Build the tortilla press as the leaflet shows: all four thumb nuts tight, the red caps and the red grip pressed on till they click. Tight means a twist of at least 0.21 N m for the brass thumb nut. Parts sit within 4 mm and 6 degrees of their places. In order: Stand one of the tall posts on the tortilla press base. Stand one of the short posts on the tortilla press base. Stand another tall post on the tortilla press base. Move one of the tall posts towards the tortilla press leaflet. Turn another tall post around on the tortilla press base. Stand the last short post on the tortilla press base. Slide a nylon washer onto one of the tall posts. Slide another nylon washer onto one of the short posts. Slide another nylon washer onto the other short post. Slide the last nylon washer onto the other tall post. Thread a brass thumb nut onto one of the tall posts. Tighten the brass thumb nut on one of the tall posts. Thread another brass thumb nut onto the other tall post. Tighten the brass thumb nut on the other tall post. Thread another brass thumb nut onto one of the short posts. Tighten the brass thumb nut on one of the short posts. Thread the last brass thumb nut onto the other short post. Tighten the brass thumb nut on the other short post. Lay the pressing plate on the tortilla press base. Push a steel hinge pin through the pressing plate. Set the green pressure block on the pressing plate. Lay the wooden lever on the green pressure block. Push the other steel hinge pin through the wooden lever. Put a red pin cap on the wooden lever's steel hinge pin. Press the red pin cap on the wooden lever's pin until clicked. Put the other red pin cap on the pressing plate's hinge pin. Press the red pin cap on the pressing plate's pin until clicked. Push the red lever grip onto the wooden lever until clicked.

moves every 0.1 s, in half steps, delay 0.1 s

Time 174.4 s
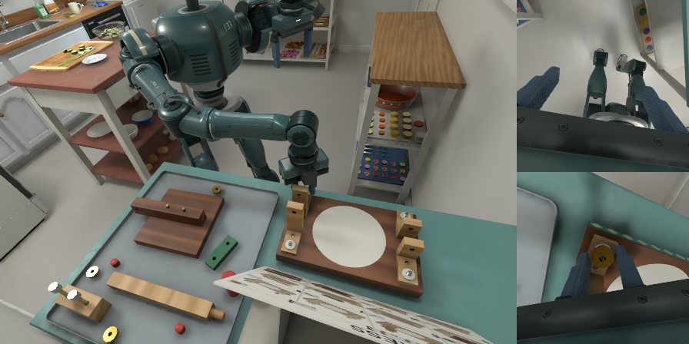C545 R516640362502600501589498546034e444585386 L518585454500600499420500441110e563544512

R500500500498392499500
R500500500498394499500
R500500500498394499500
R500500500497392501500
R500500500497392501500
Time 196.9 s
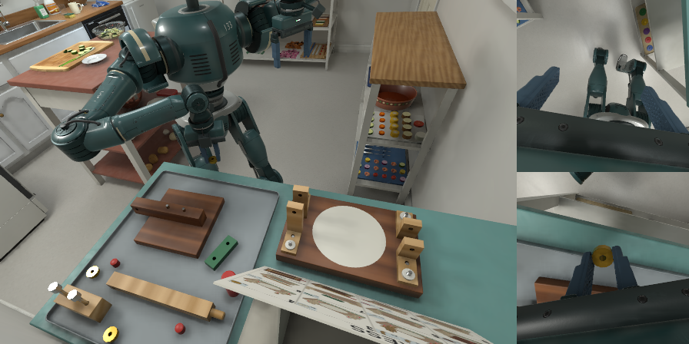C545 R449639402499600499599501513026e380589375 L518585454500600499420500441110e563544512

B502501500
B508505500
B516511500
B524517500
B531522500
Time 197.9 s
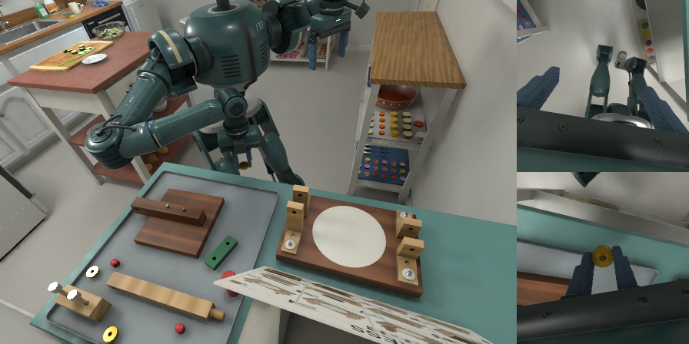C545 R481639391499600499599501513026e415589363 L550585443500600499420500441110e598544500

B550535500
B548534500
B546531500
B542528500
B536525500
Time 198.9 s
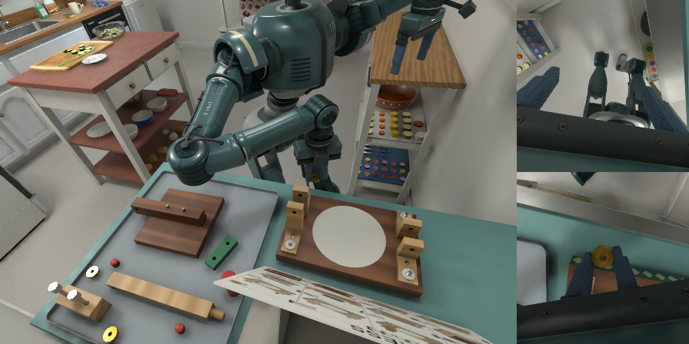C545 R526639375499600500599501513026e457589348 L595585427500600499420500441110e640544485

hold
hold
hold
hold
hold
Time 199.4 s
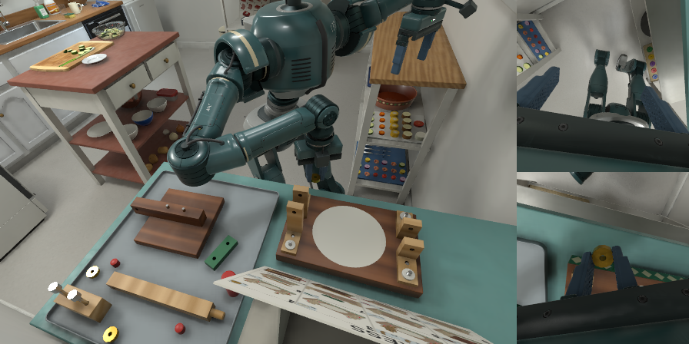C545 R526639375499600499599501513026e457589348 L595585427500600499420500441110e640544485

R500474500
R500446500
R500422500
R495410497500498500500
R478414482500492500500
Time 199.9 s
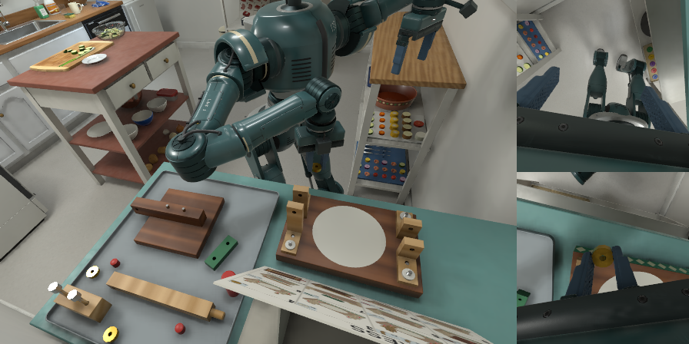C545 R526623375500600499599501514026e458583347 L595585427500600499420500441110e640544485

R457430465500486500500
R440458450502480501500
R433482438500474500500
R435494432500470500500
R446498429497468501500
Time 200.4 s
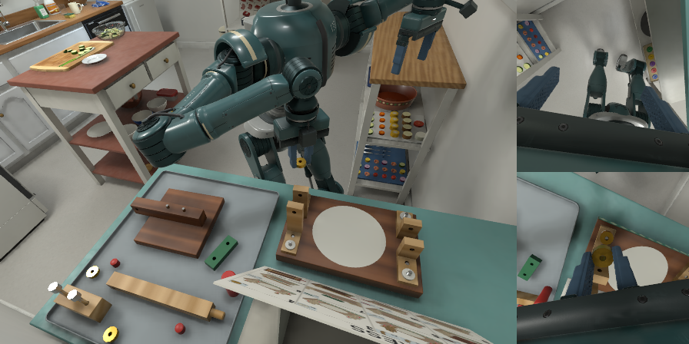C545 R510613361500600500594500534026e438578354 L595585427500600499420500441110e640544485

R461500430497466501500
R474500431500464500500
R483500434498464499500
R490500435497466501500
R496502436497466501500
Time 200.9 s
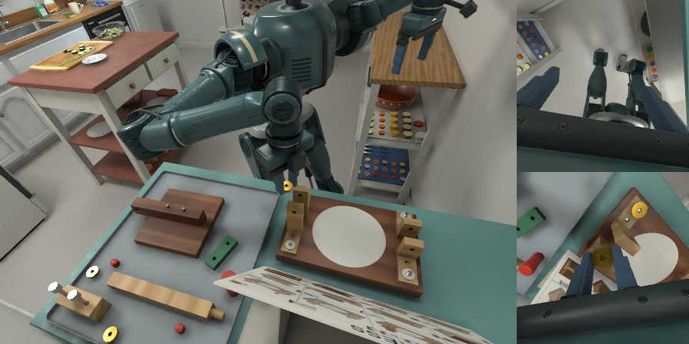C545 R503612342499600499578501562026e433578358 L595585427500600499420500441110e640544485

R500508437498464499500
R500522437498466499500e507500495
R500538442497468501500
R501562462497478501500
R502584483500490500500
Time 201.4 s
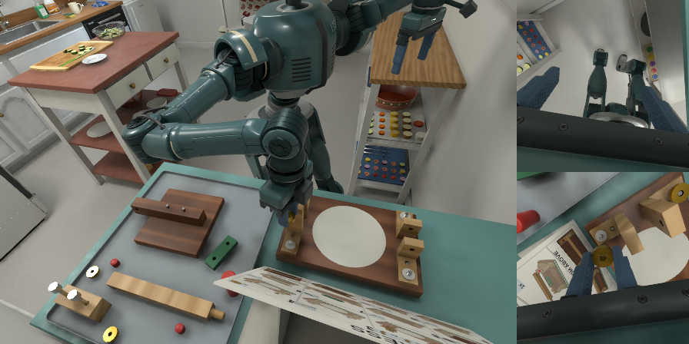C545 R503621327499600499557502582026e436580356 L595585427500600499420500441110e640544485

R500576496
R500552500
R500524500
R500508500
hold
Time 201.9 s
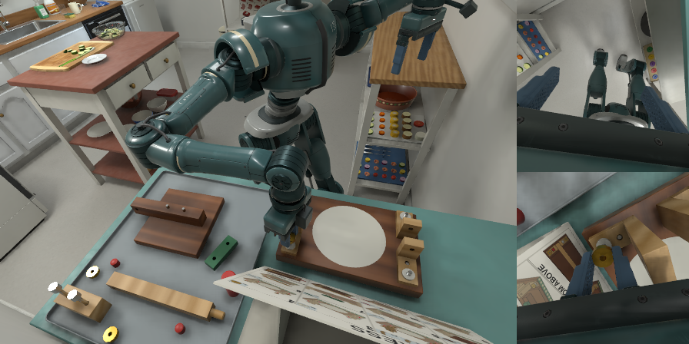C545 R503634326499600499556501583026e435583357 L595585427500600499420500441110e640544485

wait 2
R502502501
R504508502
R504512502
R502510501
R500510500
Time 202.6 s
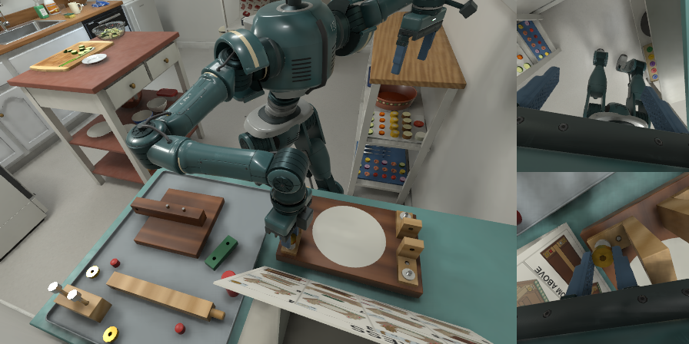C545 R504636327499600499556501583026e435583357 L595585427500600499420500441110e640544485

R500512500
R500512500
R500512500
R500510500
R500510500
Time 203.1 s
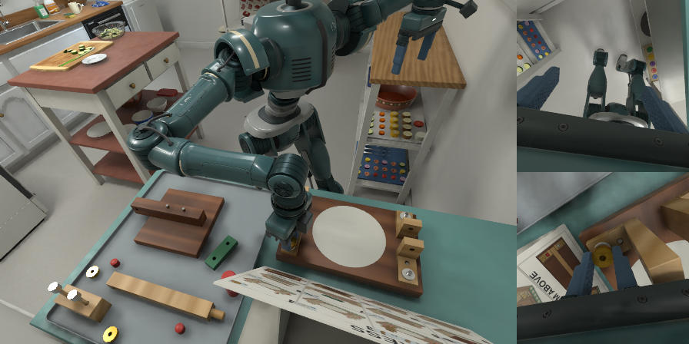C545 R503638326499600499556501583026e435584357 L595585427500600499420500441110e640544485

R500500500
hold
hold
hold
hold
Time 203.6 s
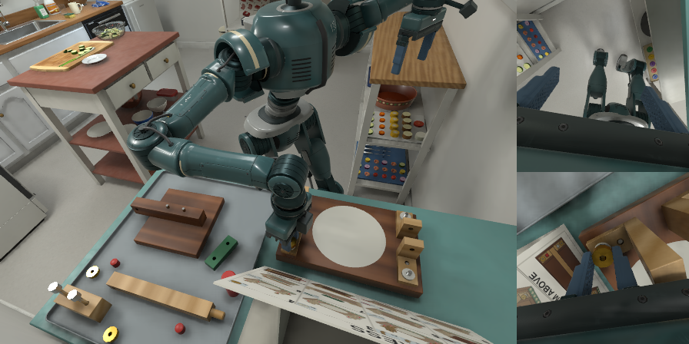C545 R503638326499600499556501583026e435584357 L595585427500600499420500441110e640544485

hold
R499500502502542501504
R499500502502584501500
R499500502502596501500
R499500502502598501500
R501500503503598499500
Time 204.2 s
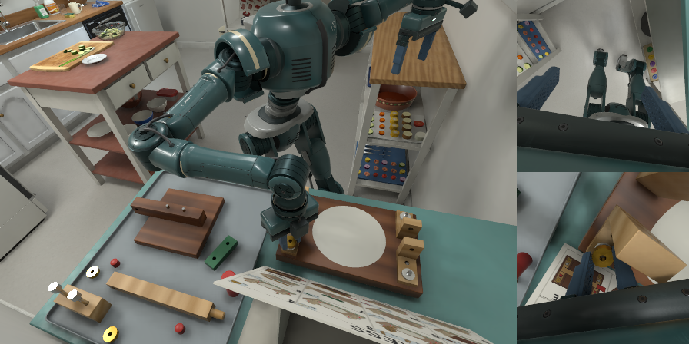C545 R503639326498600499596502529026e436585357 L595585427500600499420500441110e640544485

R501500503503598499500
R501500503503598499500
R501500503503598499500
R501500503503598499500
R502500501503598499500e497496501
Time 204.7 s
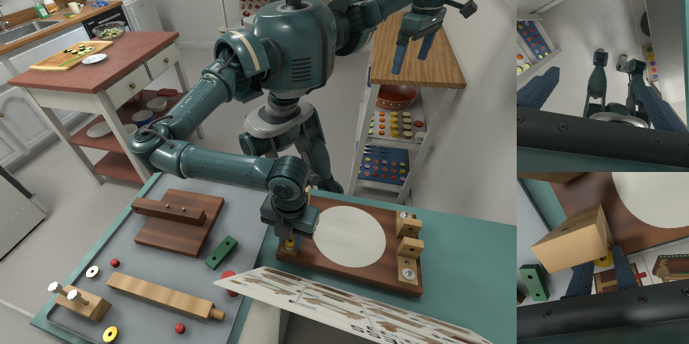C545 R503639326499600500580501440026e435585357 L595585427500600499420500441110e640544485

R502500501504598500500
R502500501503598499500
R502500501503598499500
R502500501503592499510
R502500501502558501508
